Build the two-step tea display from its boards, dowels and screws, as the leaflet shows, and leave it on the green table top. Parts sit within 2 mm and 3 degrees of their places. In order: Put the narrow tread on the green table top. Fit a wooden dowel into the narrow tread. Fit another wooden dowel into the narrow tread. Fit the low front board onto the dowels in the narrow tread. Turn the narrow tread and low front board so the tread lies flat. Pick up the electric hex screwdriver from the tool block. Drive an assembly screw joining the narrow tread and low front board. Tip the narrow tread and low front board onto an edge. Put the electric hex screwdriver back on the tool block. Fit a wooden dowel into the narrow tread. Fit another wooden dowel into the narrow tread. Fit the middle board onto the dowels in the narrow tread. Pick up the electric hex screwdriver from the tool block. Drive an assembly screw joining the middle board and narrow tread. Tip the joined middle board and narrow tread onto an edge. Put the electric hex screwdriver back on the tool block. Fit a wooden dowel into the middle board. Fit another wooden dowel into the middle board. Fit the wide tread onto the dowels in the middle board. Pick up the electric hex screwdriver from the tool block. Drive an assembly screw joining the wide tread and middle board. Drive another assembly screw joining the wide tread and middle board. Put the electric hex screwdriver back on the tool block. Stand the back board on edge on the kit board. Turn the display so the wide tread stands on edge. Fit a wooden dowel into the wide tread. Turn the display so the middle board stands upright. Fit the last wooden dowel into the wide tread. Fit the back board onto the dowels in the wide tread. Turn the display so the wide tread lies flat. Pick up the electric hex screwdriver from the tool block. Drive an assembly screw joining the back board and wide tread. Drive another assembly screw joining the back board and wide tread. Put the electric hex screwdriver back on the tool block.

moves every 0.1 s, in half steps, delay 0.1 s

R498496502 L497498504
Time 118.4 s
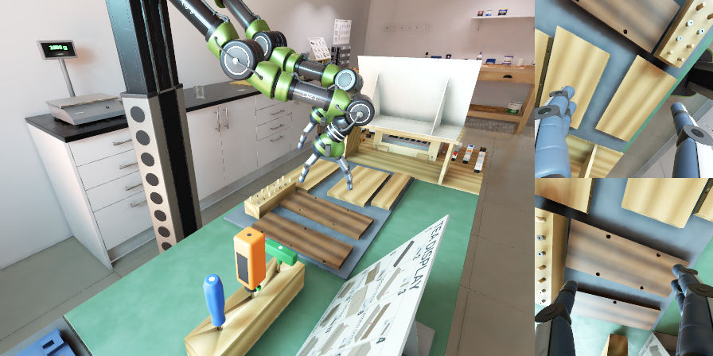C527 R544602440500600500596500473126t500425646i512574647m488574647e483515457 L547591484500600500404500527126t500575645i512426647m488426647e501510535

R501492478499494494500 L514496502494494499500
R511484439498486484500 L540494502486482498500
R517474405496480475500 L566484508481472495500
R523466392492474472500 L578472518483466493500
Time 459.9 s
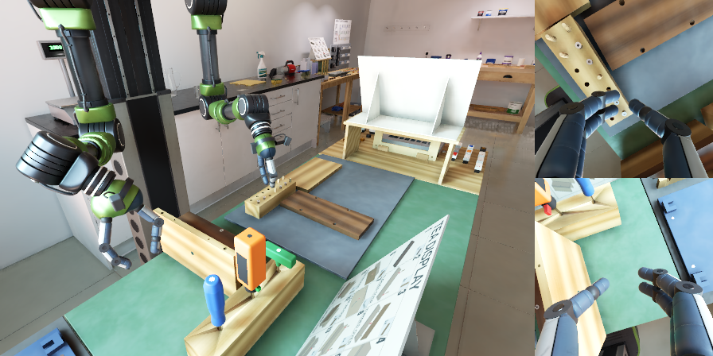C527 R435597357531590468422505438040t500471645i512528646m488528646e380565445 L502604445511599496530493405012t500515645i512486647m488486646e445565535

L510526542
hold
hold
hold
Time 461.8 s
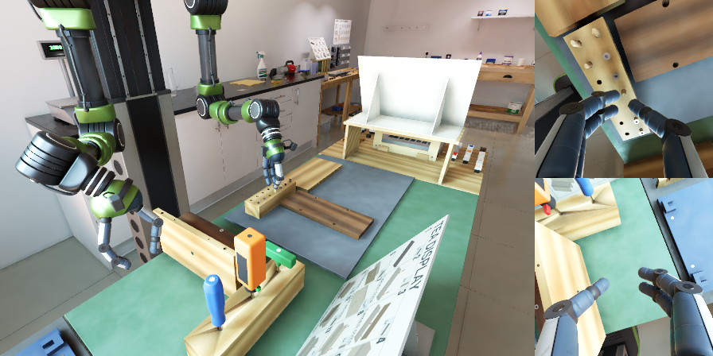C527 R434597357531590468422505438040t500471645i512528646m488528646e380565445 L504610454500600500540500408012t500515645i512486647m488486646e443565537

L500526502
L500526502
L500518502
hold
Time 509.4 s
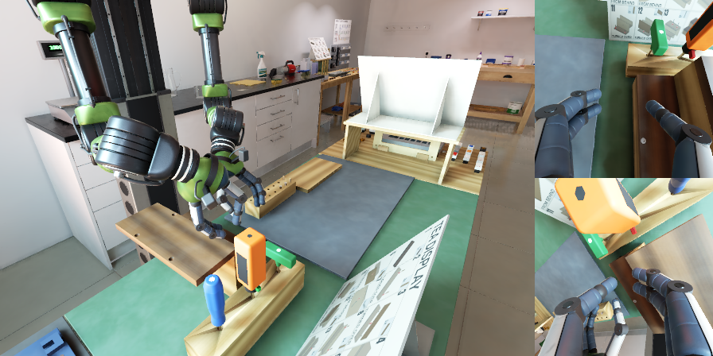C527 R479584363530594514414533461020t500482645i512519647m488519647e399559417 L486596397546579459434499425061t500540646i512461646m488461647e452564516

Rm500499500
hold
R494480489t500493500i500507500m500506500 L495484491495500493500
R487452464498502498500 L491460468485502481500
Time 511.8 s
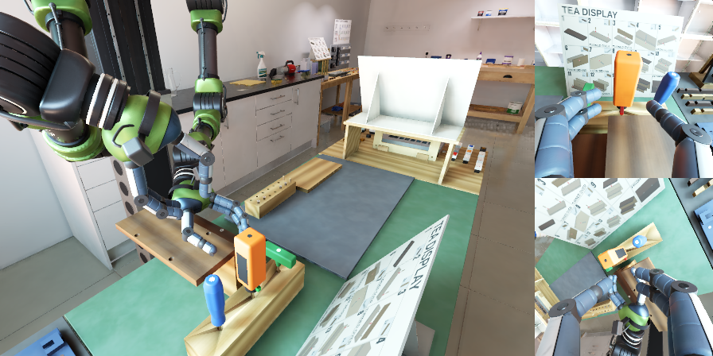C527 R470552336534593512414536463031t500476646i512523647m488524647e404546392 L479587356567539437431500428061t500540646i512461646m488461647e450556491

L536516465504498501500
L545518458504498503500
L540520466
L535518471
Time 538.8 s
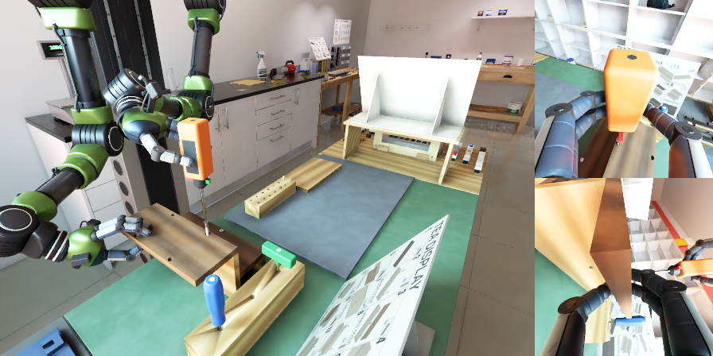C527 R432597371595499530499400500008t500487644i512512646m488512646e380565439 L466550370585540467464499407035t500526645i512475645m488475645e440554486

hold
L499514504
hold
L500514502
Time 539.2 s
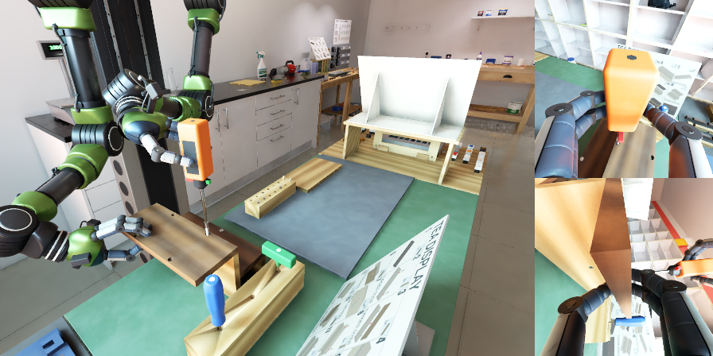C527 R432597371595499530499400500008t500487644i512512646m488512646e380565439 L466550370585541467465499406035t500526645i512474645m488474645e440553486

L499514504
hold
L499514504
hold
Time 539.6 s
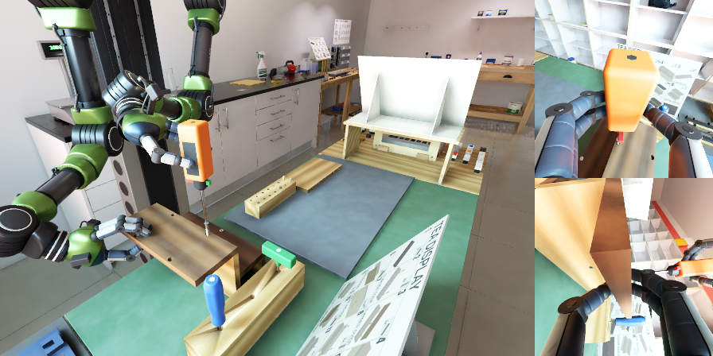C527 R432597371595499530499400500008t500487644i512512646m488512646e380565439 L466551370585541468465499406035t500526645i512474645m488474645e440553486

hold
L499512504
L499512504
L499512504
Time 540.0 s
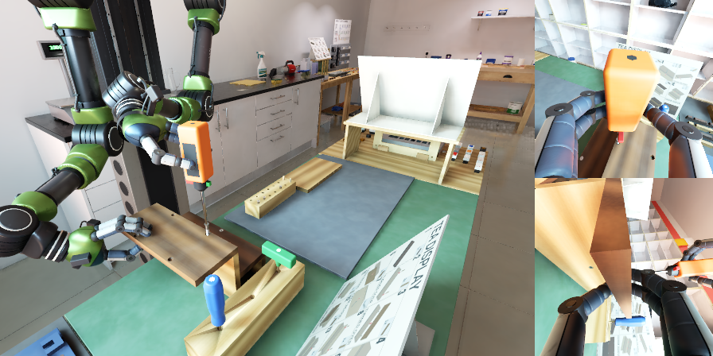C527 R432597371595499530499400500008t500487644i512512646m488512646e380565439 L466551370585541468465499406035t500526645i512474645m488475645e440553486

hold
L499512504
hold
L499512504
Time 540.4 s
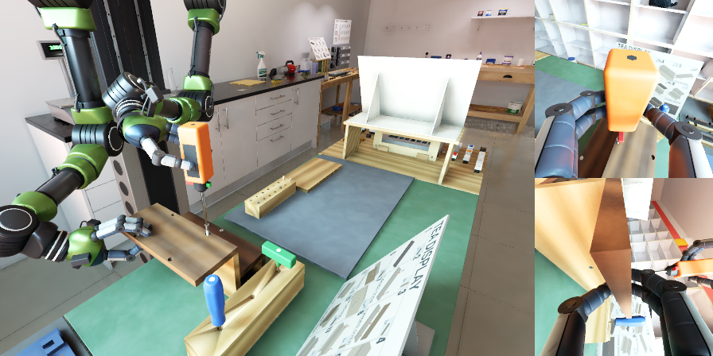C527 R432597371595499530499400500008t500487644i512512646m488512646e380565439 L466552370585541468465499406035t500526645i512474645m488475645e440554486

hold
hold
L499512504
hold
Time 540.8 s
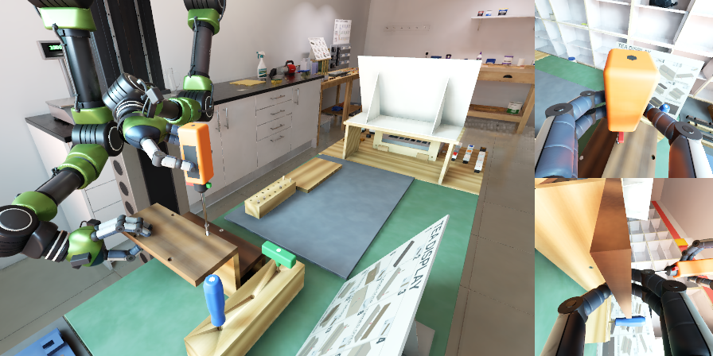C527 R432597371595499530499400500008t500487644i512512646m488512646e380565439 L466552370586541468466499406035t500526645i512474645m488475645e440554486

L499512504
hold
L500512502
hold
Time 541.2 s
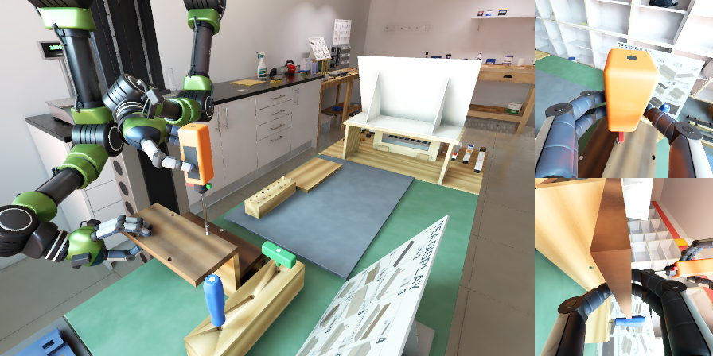C527 R432597371595499530499400500008t500487644i512512646m488512646e380565439 L466553370586541468466499406035t500526645i512474645m488475645e440554486

L499512504
L499512504
L499512504
hold
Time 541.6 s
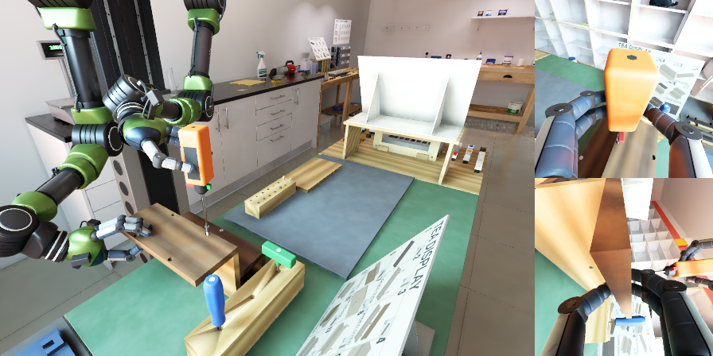C527 R432597371595499530499400500008t500487644i512512646m488512646e380565439 L466553370586541468466499406035t500526645i512474645m488475645e440554486

L499512504
L499512504
L499512504
L500512502
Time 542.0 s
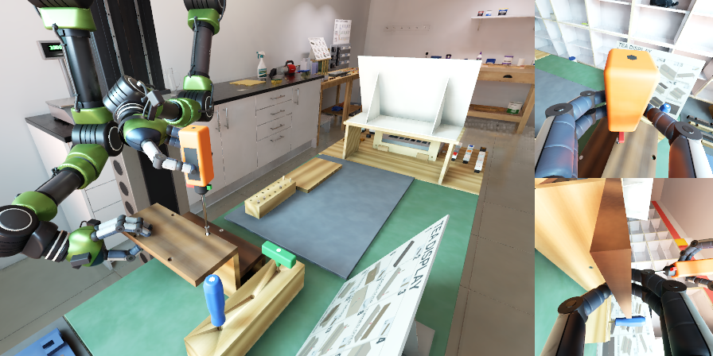C527 R432597371595499530499400500008t500487644i512512646m488512646e380565439 L466553370586541469466499406035t500526645i512474645m488475645e440554486

L500512502
hold
L499512504
hold
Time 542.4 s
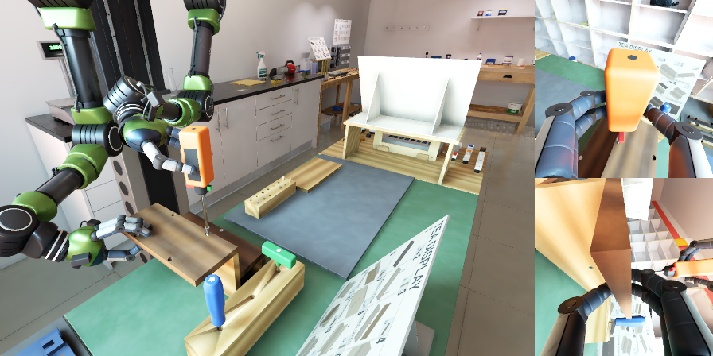C527 R432597371595499530499400500008t500487644i512512646m488512646e380565439 L466554370586541469466499406035t500526645i512474645m488475645e440554486

hold
hold
hold
hold
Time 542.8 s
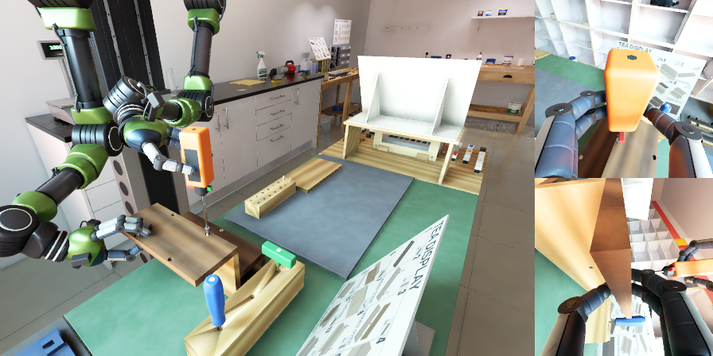C527 R432597371595499530499400500008t500487644i512512646m488512646e380565439 L466554370586541469466499406035t500527645i512474645m488475645e440554486

hold
hold
hold
hold
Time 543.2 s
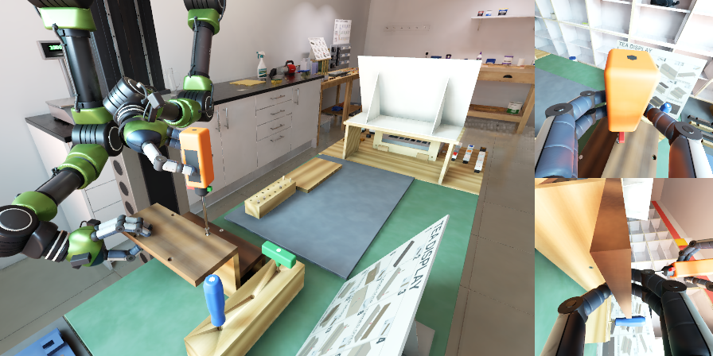C527 R432597371595499530499400500008t500487644i512512646m488512646e380565439 L466554370586541469466499406035t500527645i512474645m488475645e440554486

hold
hold
hold
hold
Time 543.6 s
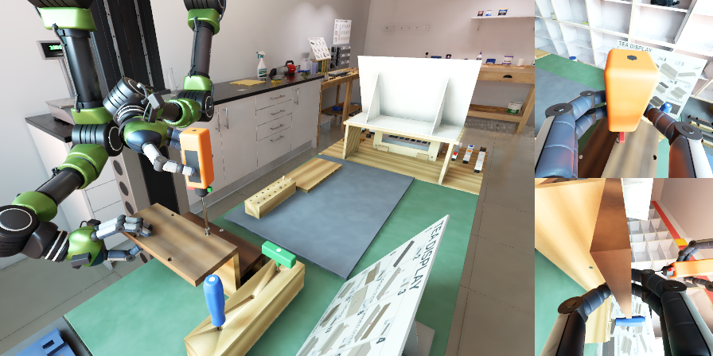C527 R432597371595499530499400500008t500487644i512512646m488512646e380565439 L466555370586541469467499406035t500527645i512474645m488475645e440554486

hold
hold
hold
Rt500535477m500465477
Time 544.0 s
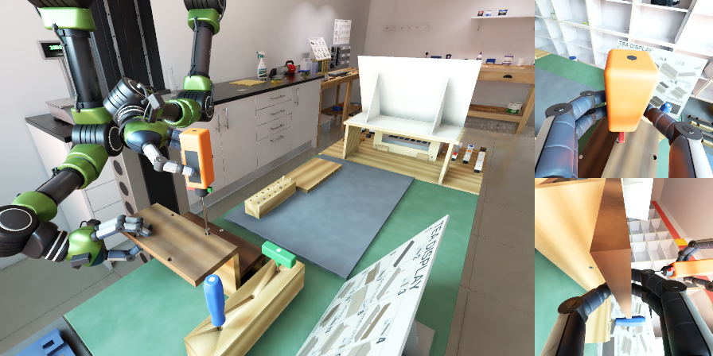C527 R432597371595499530499400500008t500487644i512512646m488512646e380565439 L466555370586541469467499406035t500527645i512474645m488475645e440554486

hold
hold
hold
hold
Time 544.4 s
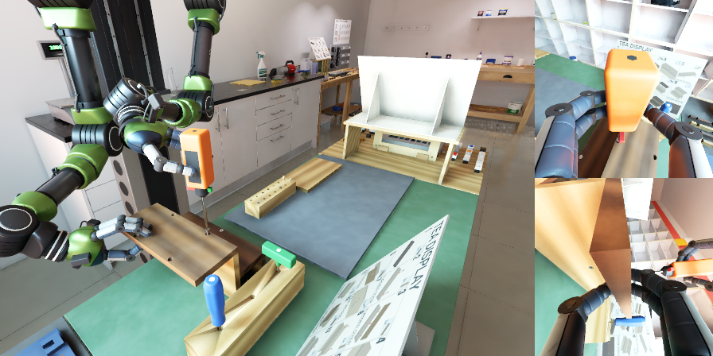C527 R432597371595499530499400500008t500487644i512512646m488512646e380565439 L466555370586541469467499406035t500527645i512474645m488475645e440554486

Lt500457475i500533488m500533487
hold
hold
hold
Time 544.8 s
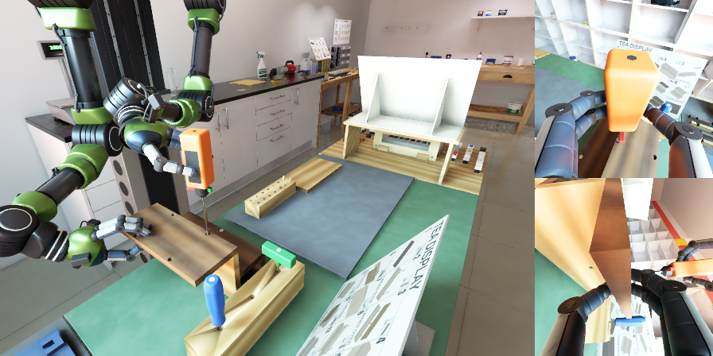C527 R432597371595499530499400500008t500487644i512512646m488512646e380565439 L466555370586541469467499406035t500526645i512474645m488475645e440554486

L497504504
hold
L497506504
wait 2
L499508504
hold
L500510502
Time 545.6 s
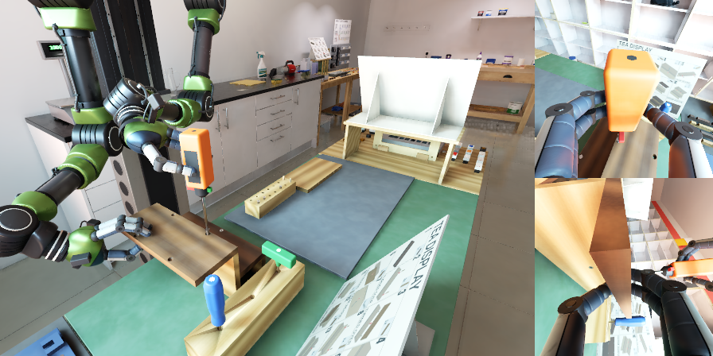C527 R432597371595499530499400500008t500487644i512512646m488512646e380565439 L466555370586541469466499406035t500526645i512474645m488475645e440554486

hold
L500510502502506500500
L499512504
hold
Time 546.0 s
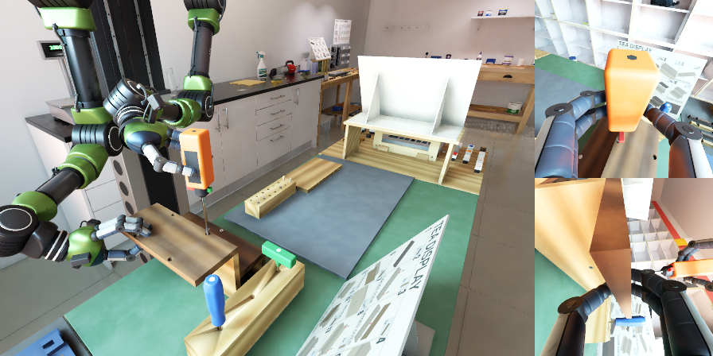C527 R432597371595499530499400500008t500487644i512512646m488512646e380565439 L466555370586541469466499406035t500526645i512474645m488475645e440554486

hold
L499514504
hold
hold
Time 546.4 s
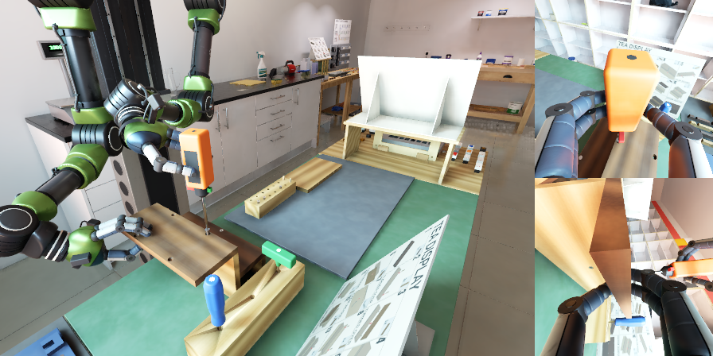C527 R432597371595499530499400500008t500487644i512512646m488512646e380565439 L466555370586540468466499406035t500526645i512474645m488475645e440554487

L499516504
hold
hold
L500518502
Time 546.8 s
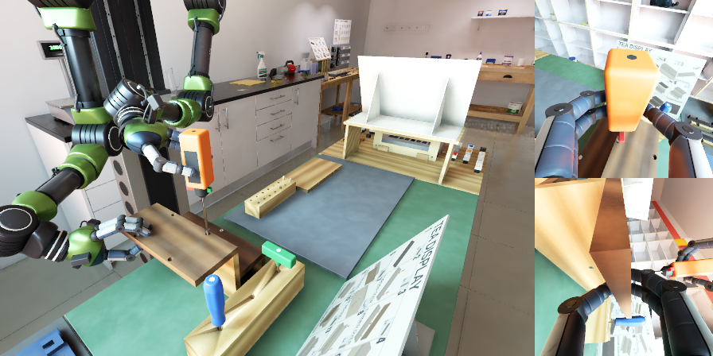C527 R432597371595499530499400500008t500487644i512512646m488512646e380565439 L466555370586540469466499406035t500526645i512474645m488475645e440554487

hold
hold
L499518504
hold
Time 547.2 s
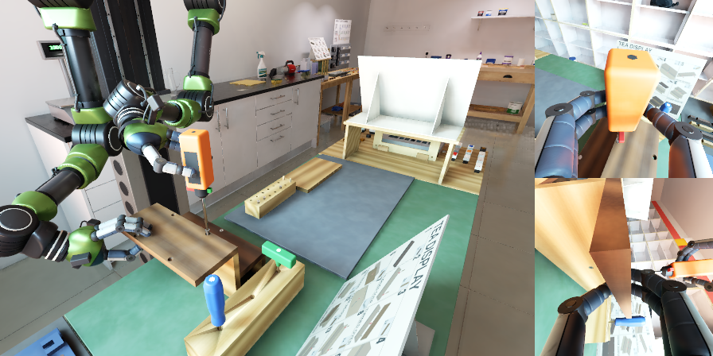C527 R432597371595499530499400500008t500487644i512512646m488512646e380565439 L466555370586540469466499406035t500526645i512474645m488475645e440554486

L499518504
hold
L499518504
hold
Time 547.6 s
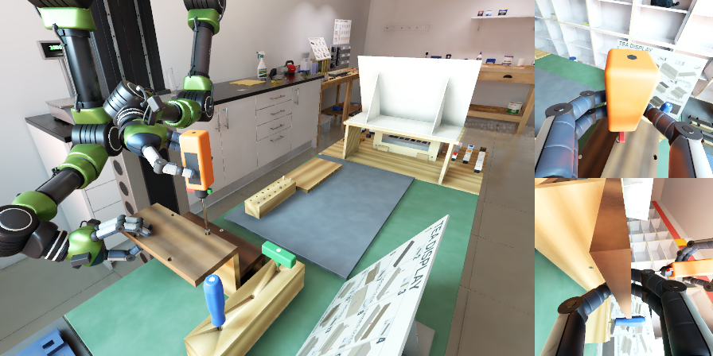C527 R432597371595499530499400500008t500487644i512512646m488512646e380565439 L466556370586540469467499406035t500526645i512474645m488475645e440554486

L499518504
hold
hold
hold
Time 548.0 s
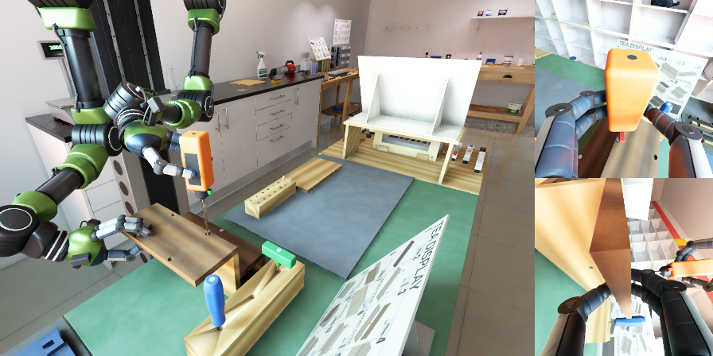C527 R432597371595499530499400500008t500487644i512512646m488512646e380565439 L466556370586540469467499406035t500526645i512474645m488475645e440554487

hold
hold
hold
hold
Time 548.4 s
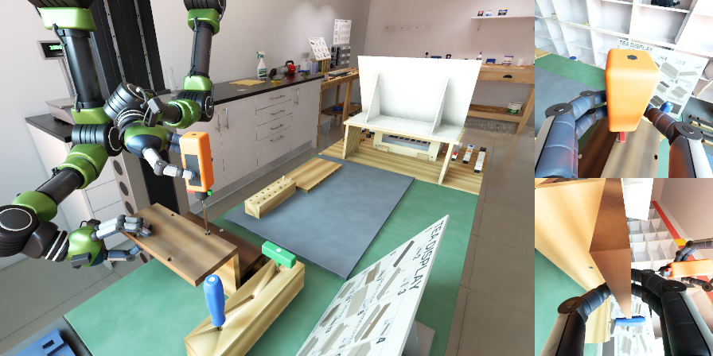C527 R432597371595499530499400500008t500487644i512512646m488512646e380565439 L466557370586540469467499406035t500527645i512474645m488475645e440554487

hold
hold
L500510502
hold
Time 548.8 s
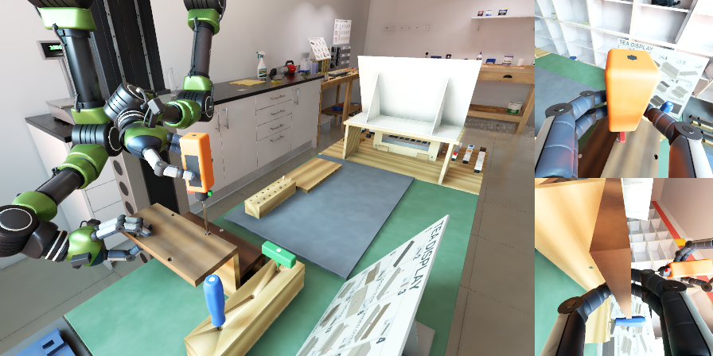C527 R432597371595499530499400500008t500487644i512512646m488512646e380565439 L466557370586541469467499406035t500527645i512474645m488475645e440554487

hold
hold
hold
hold
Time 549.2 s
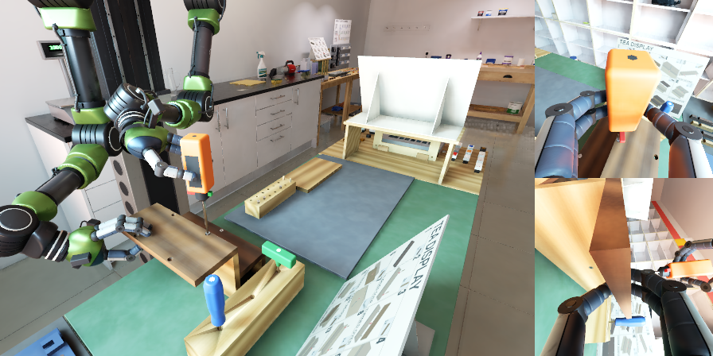C527 R432597371595499530499400500008t500487644i512512646m488512646e380565439 L466557370586541470467499406035t500527645i512474645m488475645e440554487

hold
hold
hold
Lt500457474i500532489
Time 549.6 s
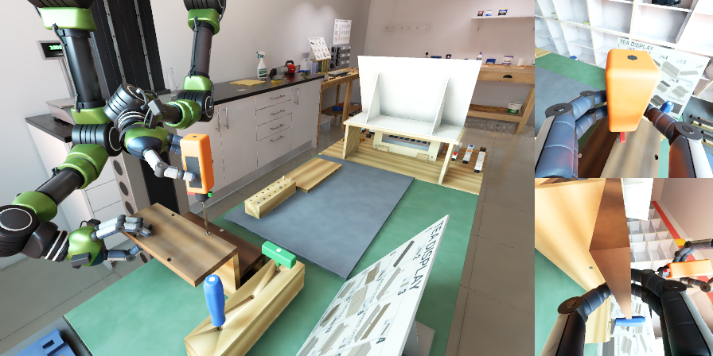C527 R432597371595499530499400500008t500487644i512512646m488512646e380565440 L466557370586541470467499406035t500527645i512474645m488475645e440554487

hold
hold
hold
hold
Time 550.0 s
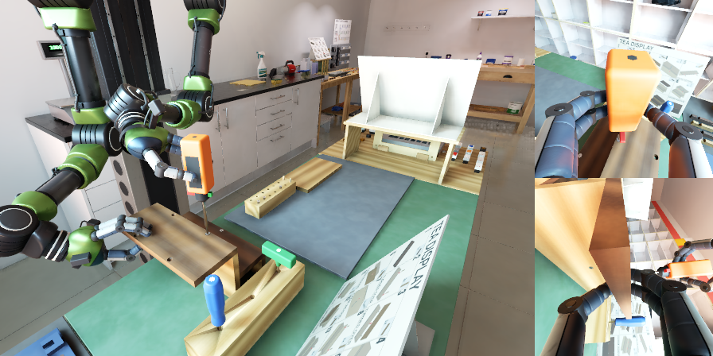C527 R432597371595499530499400500008t500487644i512512646m488512646e380565440 L466557370586541470467499406035t500527645i512474645m488475645e440554487

hold
hold
hold
hold
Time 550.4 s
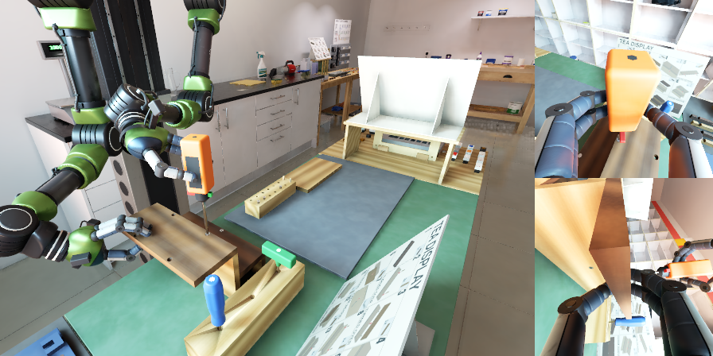C527 R432597371595499530499400500008t500487644i512512646m488512646e380565440 L466558370586541470467499406035t500527645i512474645m488475645e440554487

hold
hold
hold
L499506504
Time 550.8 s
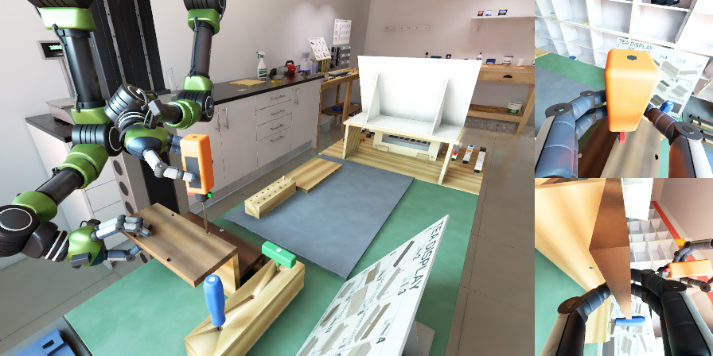C527 R432597371595499530499400500008t500487644i512512646m488512646e380565440 L466558370586541469467499406035t500527645i512474645m488475645e440554487

hold
L499508504
hold
L500510502
hold
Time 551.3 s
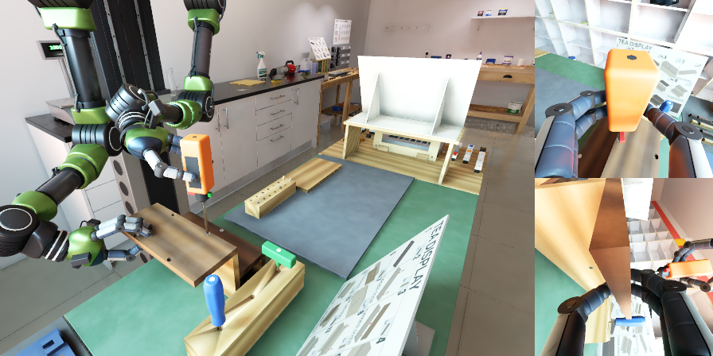C527 R432597371595499530499400500008t500487644i512512646m488512646e380565440 L466558370586541468466499406035t500527645i512474645m488475645e440554487

hold
L499512504
hold
hold
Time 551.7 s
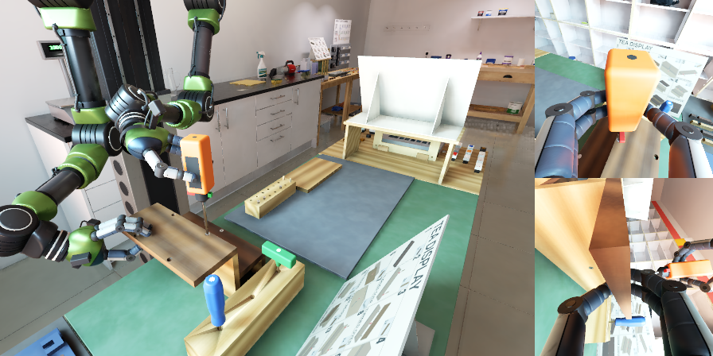C527 R432597371595499530499400500008t500487644i512512646m488512646e380565439 L466558370586541469466499406035t500527645i512474645m488475645e440554487

L499514504
Lt500456473m500532488
hold
hold
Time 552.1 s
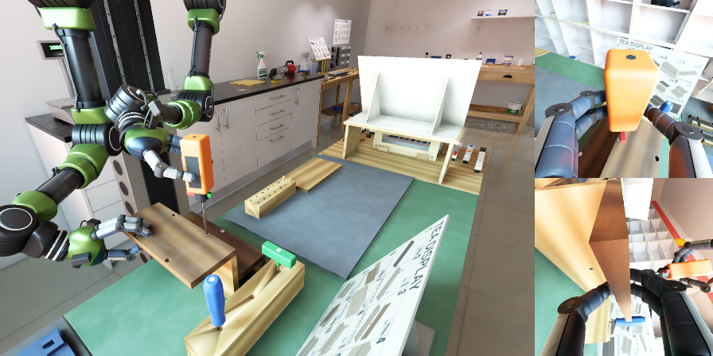C527 R432597372595499530499400500008t500487644i512512646m488512646e380565440 L466558370586540469467498406035t500527645i512474645m488475645e440554487

L502516502
hold
hold
L499514504
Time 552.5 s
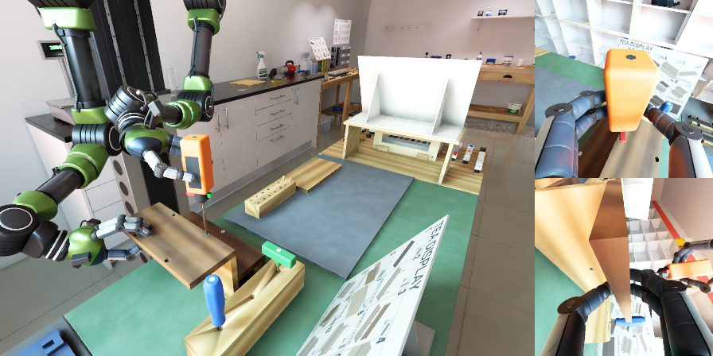C527 R432597372595499530499400500008t500487644i512512646m488512645e380565440 L466558370586540469467498406035t500527645i512474645m488475645e440554487

hold
hold
hold
Li500534488m500534487
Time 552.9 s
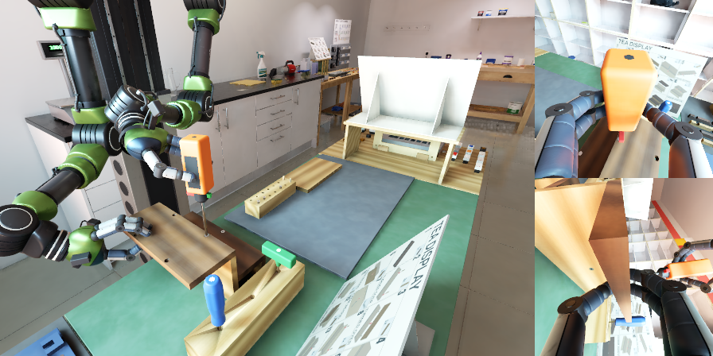C527 R432597372595499530499400500008t500487644i512512646m488512645e380565440 L465558370586540468466498406035t500526644i512473645m488474645e440554487

hold
Ri500465477m500466479
hold
hold
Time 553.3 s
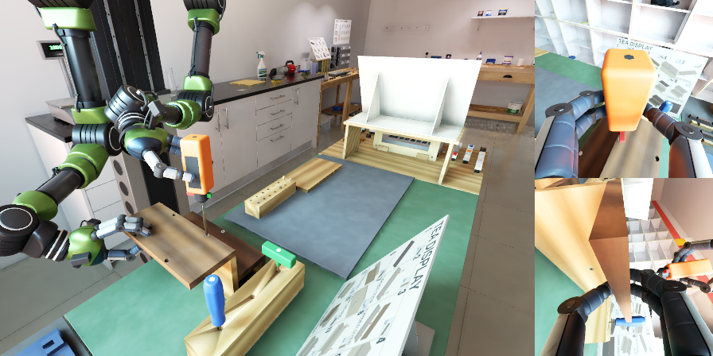C527 R432597372595499530499400500008t500487644i512512646m488512645e380565440 L466558370586540469467498406035t500526644i512473645m488474645e440554487

hold
hold
hold
hold
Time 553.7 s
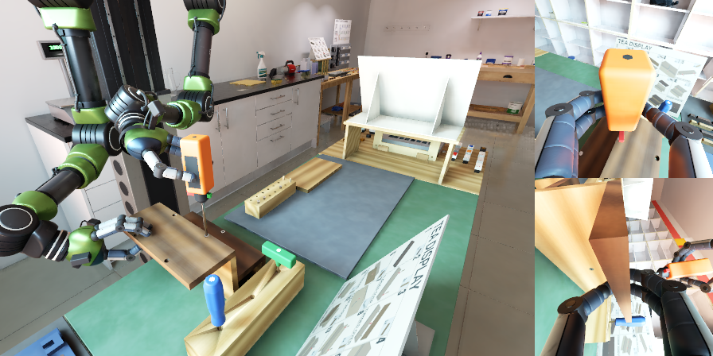C527 R432597372595499530499400500008t500487644i512512646m488512645e380565440 L465558370586540468466498406035t500525644i512473646m488474646e440554487

hold
hold
Lt500459475i500536486m500535485
hold
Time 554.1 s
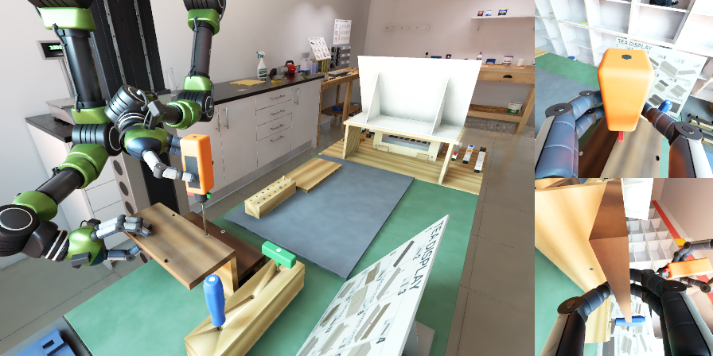C527 R432597372595499530499400500008t500487644i512512646m488512645e380565440 L465558370586540468466498406035t500525644i512472646m488473646e440554487

hold
L502514502506504501500
L502512500
L502512498508502501500
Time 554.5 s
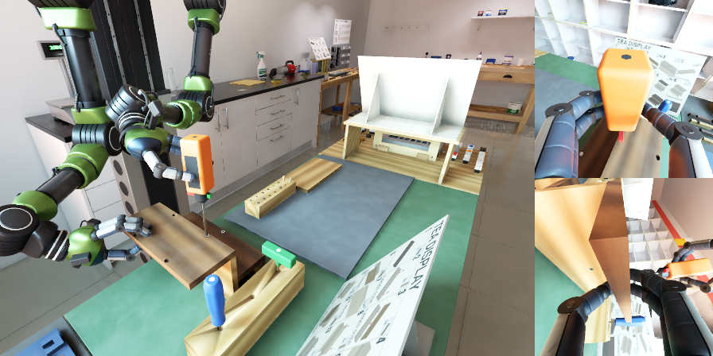C527 R432597372595499530500400500008t500487644i512512646m488512645e380565440 L465558370585541468465499406035t500525644i512472646m488473646e440554487

L502512498508502501500
L500510498508502501500
L500510498508504501500
Li500534487m500533487
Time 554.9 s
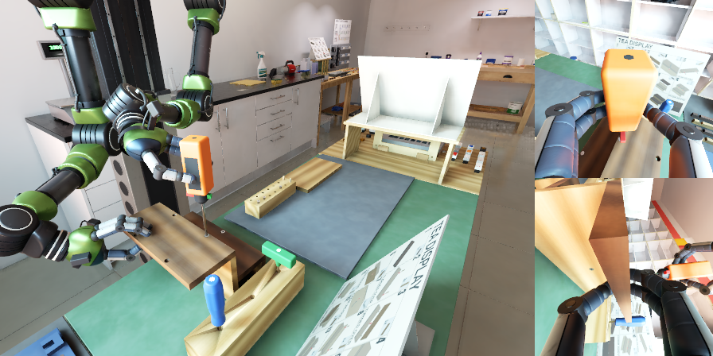C527 R432597372595499530499400500008t500487644i512512646m488512645e380565440 L466558369586542470467501406035t500526644i512474645m488475645e440553485

L500512502
L499512504
Li500533489m500531488
L499512504
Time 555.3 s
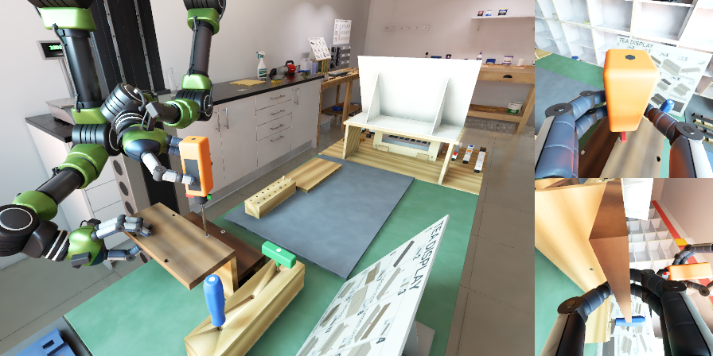C527 R432597372595499530500400500008t500487644i512512646m488512645e380565440 L466558369586542471468502405035t500527644i512474645m488475645e440552484

L499514504
hold
hold
L499514504
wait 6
Lt500456473i500532489m500530489
hold
hold
hold
L500512502504502501500
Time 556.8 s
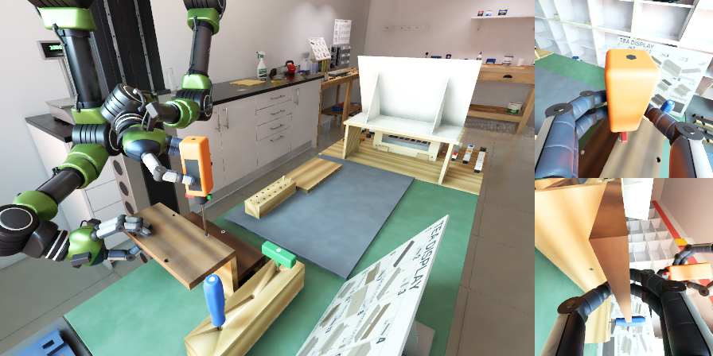C527 R432597372595499530500400500008t500487644i512512646m488512645e380565440 L466558369586542472468502405035t500527645i512474644m488476644e439552484

L498510502502494500500
Ri500464476 L498508502502488500500
L498504502502486500500
L500500502502486500500
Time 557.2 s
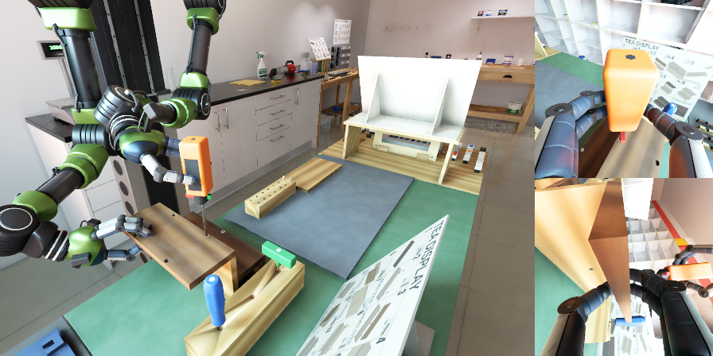C527 R432597371595499530500400500008t500487644i512512646m488512645e380565440 L466558368589541480478501403035t500526644i512473645m488474645e438550480

L500496502502488500500i500534487m500533487
hold
L499496504500498500500t500459476i500536486m500535486
hold
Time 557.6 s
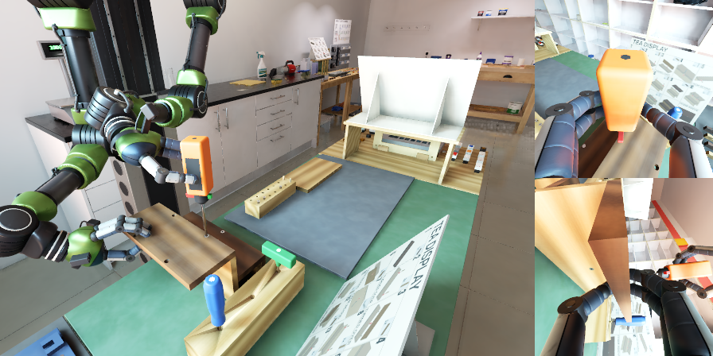C527 R432597371595499530500400500008t500487644i512512646m488512645e380565440 L466558368590542486484502401035t500525643i512472646m488473646e437548477

L497496504500502500500
hold
Rt500528484i500472483m500474486 L498492502
Rt500510496i500489496m500490497 L499474504m500536484
Rt500499500i500501500m500501500 L502454510
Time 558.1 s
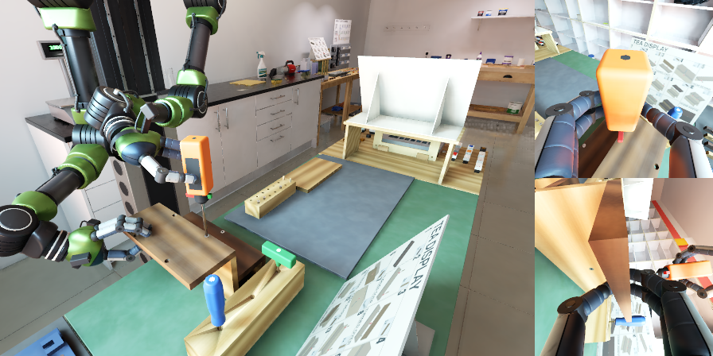C527 R432597371595499530500400500009t500486644i512512646m488512646e380565440 L466557369590542486484502401035t500524643i512472646m488473646e437548477

Rt500498500i500502500m500502500 L518460541500502500500
Rt500497500i500503500m500503500 L535488576
Rt500497500i500503500m500503500 L549512603
R497498506t500495501i500506500m500506500 L551520613
